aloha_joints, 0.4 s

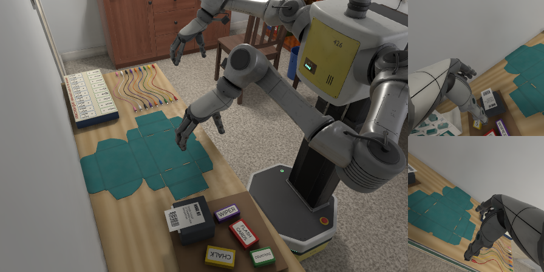R joints 44 75 -17 125 -111 91 -130, 514 -291 344, 0 0 -100, 100 0 0, 104, tips 9 -10 133, 25 112 135, 7 113 135, -11 113 131. L joints 73 51 -55 118 55 -94 75, 664 129 358, 0 0 -100, -100 0 0, 104, tips 9 10 133, 25 -112 135, 6 -113 135, -11 -113 131. Torso joints 757. Base. Camera 920 654 911, -33 -64 -69, -90 43 3
[1.267, 0.886, -0.954, 2.055, 0.959, -1.639, 1.309, 1.00, 0.009, 0.010, 0.133, 0.025, -0.112, 0.135, 0.006, -0.113, 0.135, -0.011, -0.113, 0.131, 0.760, 1.318, -0.288, 2.182, -1.937, 1.595, -2.270, 1.00, 0.009, -0.010, 0.133, 0.025, 0.112, 0.135, 0.007, 0.113, 0.135, -0.011, 0.113, 0.131, 0.757, 0.000, 0.000, 0.000]

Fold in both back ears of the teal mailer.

[1.263, 0.896, -0.948, 2.068, 0.961, -1.641, 1.312, 1.00, 0.009, 0.010, 0.133, 0.025, -0.112, 0.135, 0.006, -0.113, 0.135, -0.011, -0.113, 0.131, 0.768, 1.317, -0.289, 2.193, -1.936, 1.605, -2.259, 1.00, 0.009, -0.010, 0.133, 0.025, 0.112, 0.135, 0.007, 0.113, 0.135, -0.011, 0.113, 0.131, 0.757, 0.062, -0.066, -0.070]
